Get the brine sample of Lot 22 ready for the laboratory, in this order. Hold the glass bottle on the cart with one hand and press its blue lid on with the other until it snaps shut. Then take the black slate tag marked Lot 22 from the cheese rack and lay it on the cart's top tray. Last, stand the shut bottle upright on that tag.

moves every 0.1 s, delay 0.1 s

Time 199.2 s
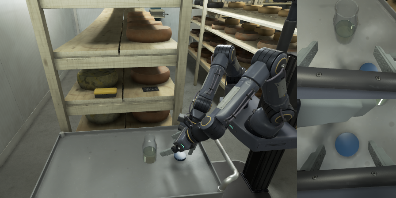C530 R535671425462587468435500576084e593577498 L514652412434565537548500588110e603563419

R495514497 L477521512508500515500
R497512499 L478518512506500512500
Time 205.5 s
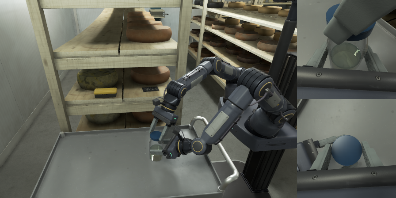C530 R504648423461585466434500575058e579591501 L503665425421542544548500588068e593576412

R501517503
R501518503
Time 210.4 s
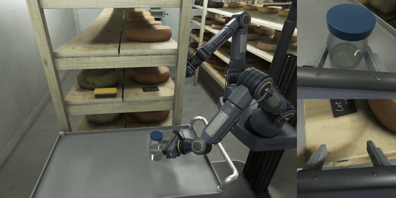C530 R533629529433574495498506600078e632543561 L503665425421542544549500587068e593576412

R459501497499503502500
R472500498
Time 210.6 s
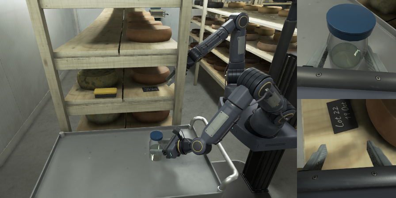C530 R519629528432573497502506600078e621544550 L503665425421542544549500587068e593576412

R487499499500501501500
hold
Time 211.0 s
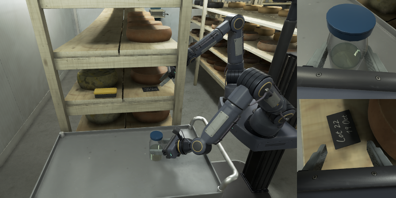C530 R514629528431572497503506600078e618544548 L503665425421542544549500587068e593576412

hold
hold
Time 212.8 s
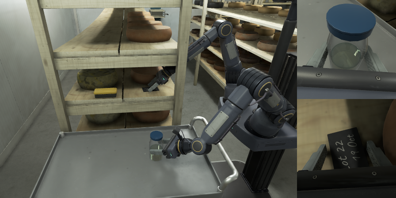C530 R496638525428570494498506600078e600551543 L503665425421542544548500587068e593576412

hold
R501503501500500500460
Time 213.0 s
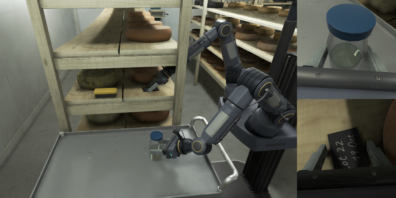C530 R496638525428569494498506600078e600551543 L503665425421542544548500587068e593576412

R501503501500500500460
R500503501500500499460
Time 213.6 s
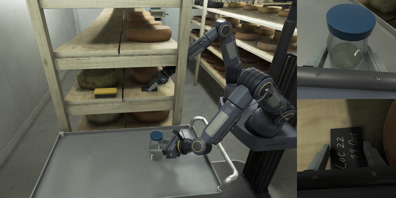C530 R496638525428569494498506600065e600551542 L503665425421542544549500587068e593576412

R501503501500500499490
hold
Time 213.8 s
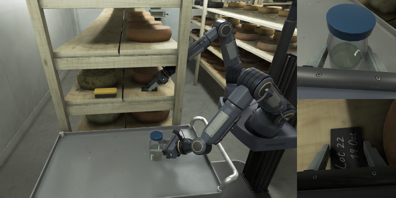C530 R496638525428569494498506600065e600551542 L503665425421542544549500587068e593576412

hold
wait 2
R505497501
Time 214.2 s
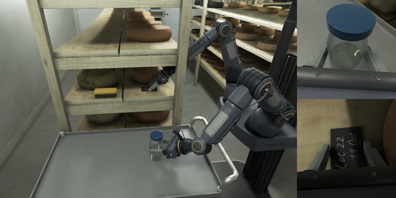C530 R496638525428569494498506600065e600551542 L503665425421542544549500587068e593576412

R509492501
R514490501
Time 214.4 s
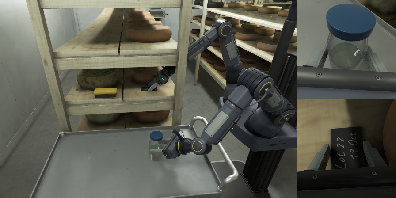C530 R496637525428570494498506600065e601551543 L503665425421542544549500587068e593576412

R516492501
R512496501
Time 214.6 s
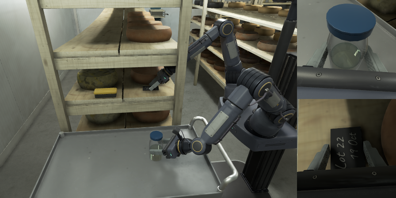C530 R498635526429570494498506600065e603550544 L503665425421542544548500587068e593576412

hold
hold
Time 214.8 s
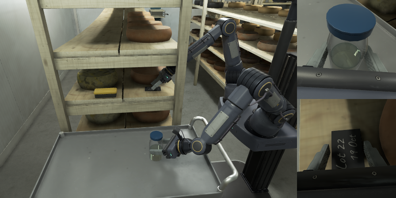C530 R501635526429570494498506600066e606549544 L503665425421542544548500588068e593576412

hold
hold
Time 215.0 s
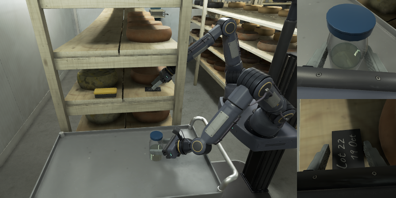C530 R501635526429570494498506600066e606549544 L503665425421542544548500587068e593576412

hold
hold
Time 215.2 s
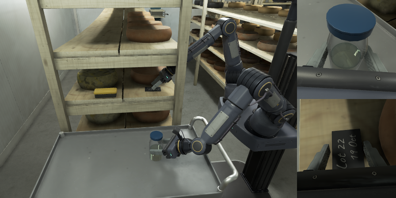C530 R501635526429570494498506600066e606549544 L503665425421542544548500587068e593576412

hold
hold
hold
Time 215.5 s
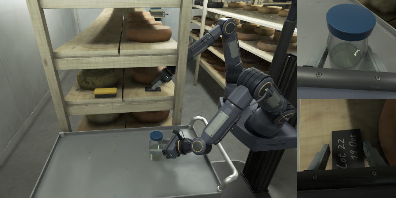C530 R501635526429570494498506600059e606549544 L503665425421542544548500587068e593576412

R501499500500500500460
R501499500500500500460
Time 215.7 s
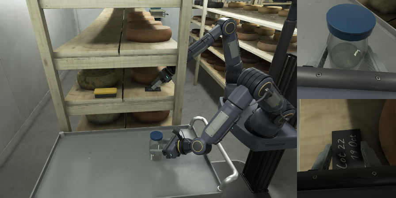C530 R501635526429570494498506600055e606549544 L503665425421542544548500587068e593576412

R501499500500500500460
hold
R501500501500500500460
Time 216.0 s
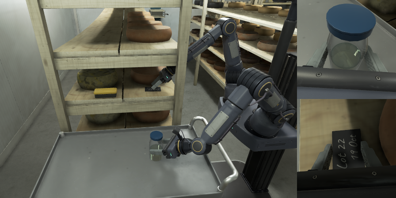C530 R501635526429570494498506600051e606549544 L503665425421542544548500587068e593576412

R501500501500500500463
hold
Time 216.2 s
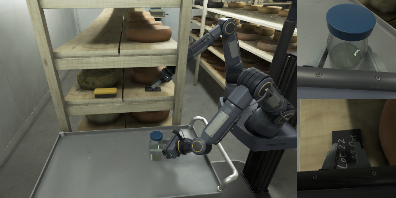C530 R501635526429570494498506600022e606549544 L503665425421542544548500587068e593576412

hold
hold
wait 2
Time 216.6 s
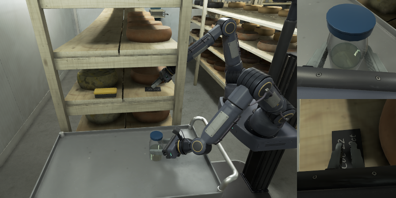C530 R501635526429570494498506600015e606549544 L503665425421542544548500587068e593576412

hold
hold
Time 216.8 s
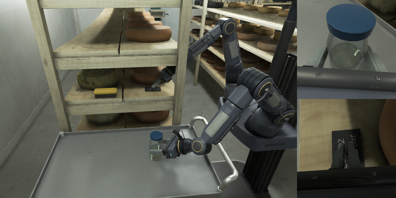C530 R501635526429570494498506600000e606549544 L503665425421542544548500587068e593576412

R501499500500500500540
R501499500500500500540
R501499500500500501540
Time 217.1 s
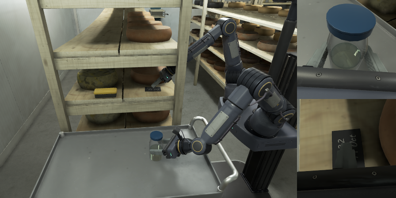C530 R501635526429570495498506600000e606549544 L503665425421542544548500587068e593576412

R501499501500500501540
R501500501500500500540
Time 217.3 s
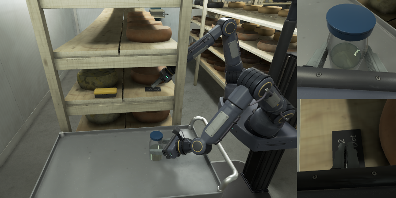C530 R501635525428570494498506600010e606549543 L503665425421542544548500587068e593576412

R501500502500500500540
R501499501500500500540
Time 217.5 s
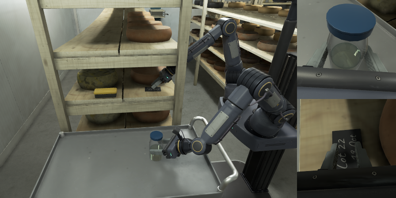C530 R501635526428570495498506600046e606549543 L503665425421542544548500587068e593576412

R501499500500500500532
hold
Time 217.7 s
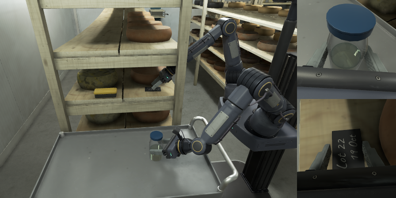C530 R501635526428570495498506600068e606549543 L503665425421542544548500587068e593576412

hold
R501500501
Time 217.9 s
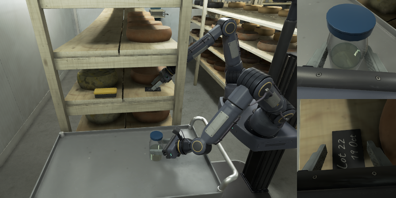C530 R501635526429570495498506600078e606549543 L503665425421542544548500587068e593576412

R501503501
R501507501
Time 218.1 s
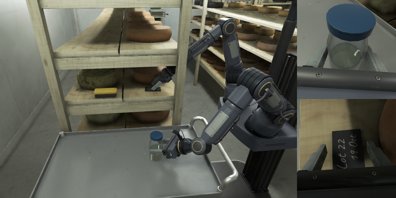C530 R501635526429570495498506600078e606549543 L503665425421542544548500587068e593576412

R501508501
R501507501
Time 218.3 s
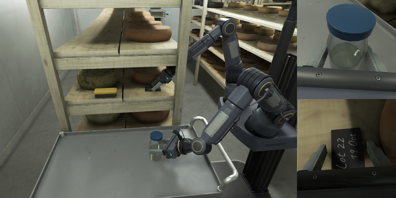C530 R501637526429570495498506600078e605549543 L503665425421542544548500587068e593576412

hold
hold
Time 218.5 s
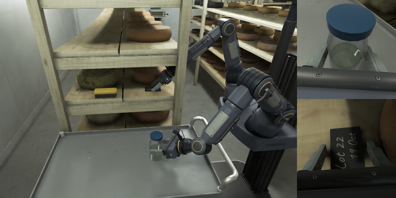C530 R501637526428569494498506600078e605549541 L503665425421542544548500588068e593576412

R501502500500500500460
R501502500500500500460
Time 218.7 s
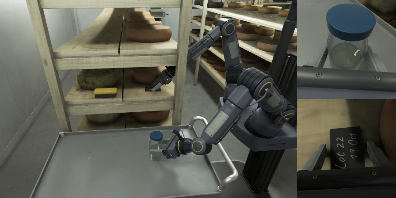C530 R501637526428569494498506600078e605549541 L503665425421542544548500587068e593576412

R501502500500500499460
hold
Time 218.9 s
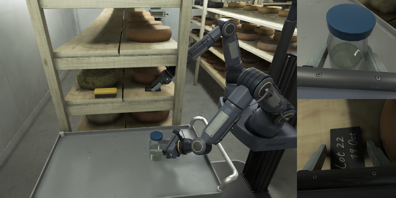C530 R501637526428569494498506600071e605549541 L503665425421542544548500587068e593576412

R501502502500500500460
R501502501500500500490
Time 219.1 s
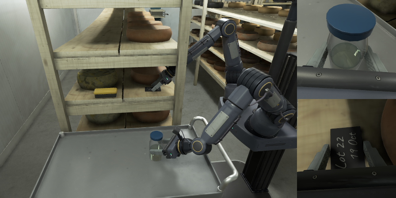C530 R501637525428569494498506600065e605549541 L503665425421542544548500587068e593576412

R501502501500500500490
R501502501500500499490
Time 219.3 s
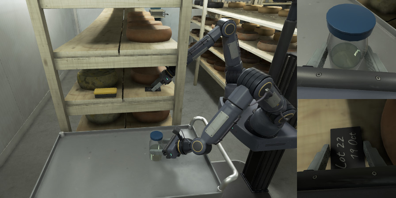C530 R501637525428569494498506600065e605549541 L503665425421542544548500587068e593576412

hold
hold
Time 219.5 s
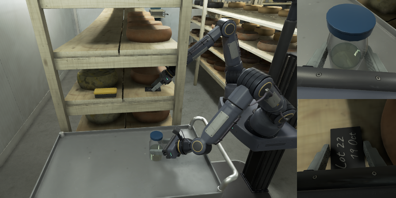C530 R501637525428569494498506600065e605549541 L503665425421542544549500587068e593576412

hold
hold
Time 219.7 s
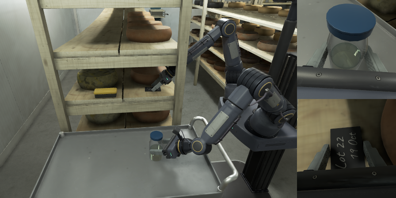C530 R501637525428569494498506600065e605549541 L503665425421542544548500587068e593576412

R504496501
R508491501
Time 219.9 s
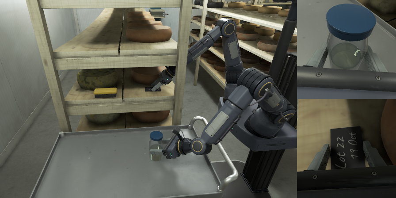C530 R501637526429570494498506600065e605549542 L503665425421542544549500587068e593576412

R514489501
R517492501
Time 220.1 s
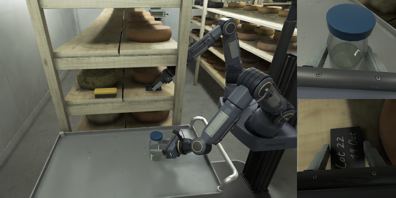C530 R504635526429570494498506600065e608548543 L503665425421542544548500587068e593576412

R512496501
hold
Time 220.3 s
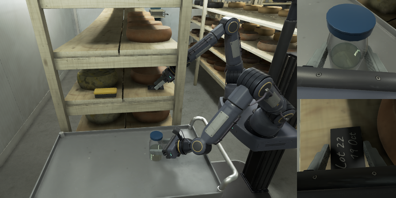C530 R506634526429570494498506600065e609547543 L503665425421542544548500588068e593576412

hold
hold
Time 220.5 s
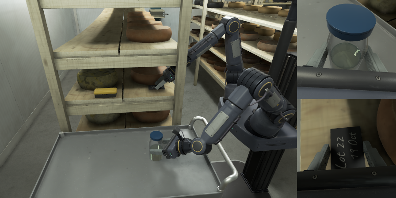C530 R507634526429570494498506600065e610547543 L503665425421542544548500587068e593576412

R511499501
R524498502
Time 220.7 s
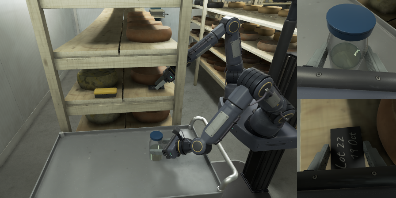C530 R507634526429570494498506600065e610547543 L503665425421542544548500587068e593576412

R539497502
R549496503
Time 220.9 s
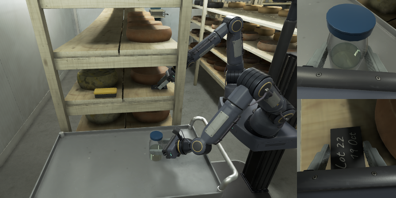C530 R515634526429570494498506600065e618545543 L503665425421542544548500587068e593576412

R555496502
R555495501
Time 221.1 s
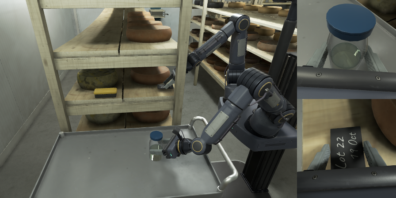C530 R523633527429570494498507600065e623543543 L503665425421542544548500587068e593576412

R552495497500499500500
R551494493e548499509
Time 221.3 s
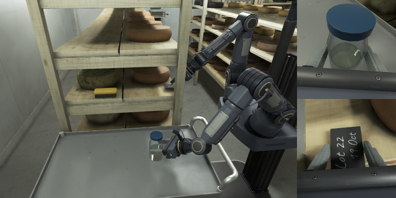C530 R534632527429570494498507600065e633542543 L503665425421542544548500587068e593576412

R548493487501498500500e546502511
R549492480501498500500e546505513
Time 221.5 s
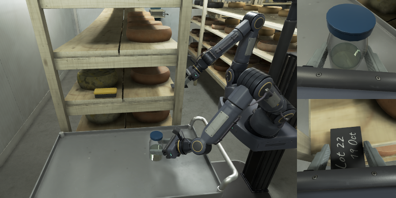C530 R547631524429570493496507600065e648542546 L503665425421542544548500587068e593576412

R546492472501497500500e541507510
R539494462501496501500e531507501
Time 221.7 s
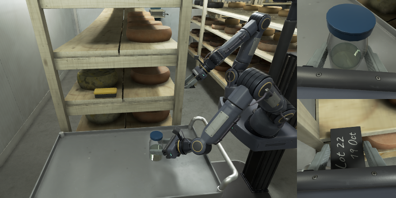C530 R556629518429570492494506600065e657543548 L503665425421542544548500587068e593576412

R530497453501495501500e517504490
R519501446501494500500e504502476
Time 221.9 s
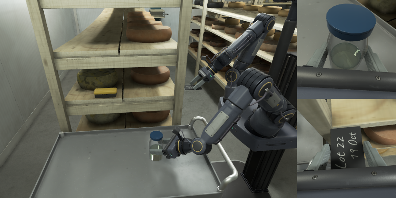C530 R563629509428569490491505599065e662544546 L503665425421542544548500588068e593576412

R510504441501494500500e496502465
R504507441501494500500e491504459
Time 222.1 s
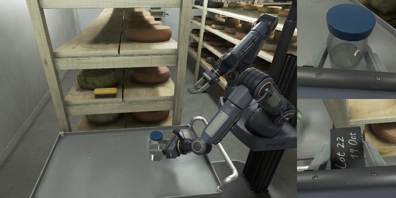C530 R565629500429569488488504599065e662544543 L503665425421542544548500587068e592576412

R497509441501493500500
R487512445501493500500
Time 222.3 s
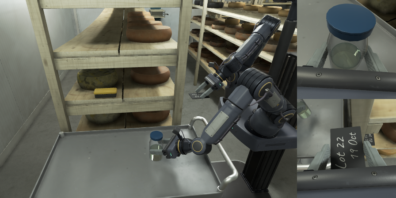C530 R565631488429569486484503599065e661545535 L503665425421542544549500587068e593576412

R476517450501493500500
R466521457500494500500
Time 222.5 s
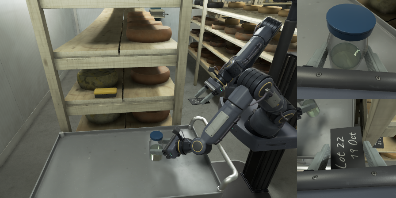C530 R560635474430569483479502598065e654548520 L503665425421542544549500587068e593576412

R459522467500494500500
R454522474500495500500
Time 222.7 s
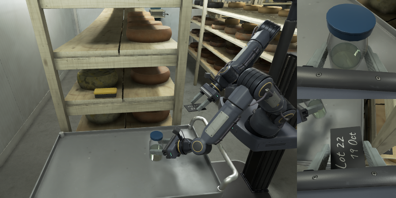C530 R554638469430569482476502597065e650549515 L503665425421542544549500587068e593576412

R451523477500496500500
R450523479500496501500
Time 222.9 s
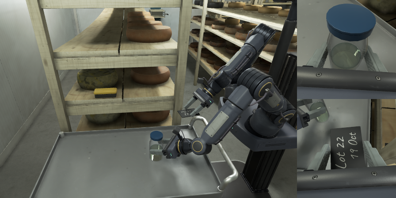C530 R542644462431570479472501596065e636554505 L503665425421542544549500587068e593576412

R451524479501496501500
R451526480501496500500
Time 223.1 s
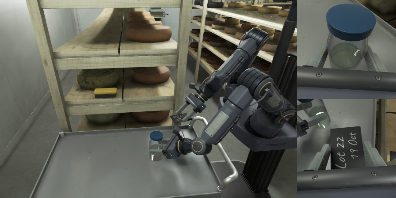C530 R532649458431569478470500595065e626559500 L503665425421542544549500587068e593576412

R454531482500496500500
R460538485
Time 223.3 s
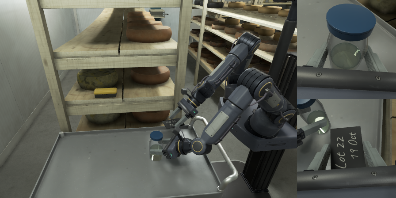C530 R525653454432570477468500595065e620561498 L503665425421542544549500587068e593576412

R468544488500498501500
R476544491
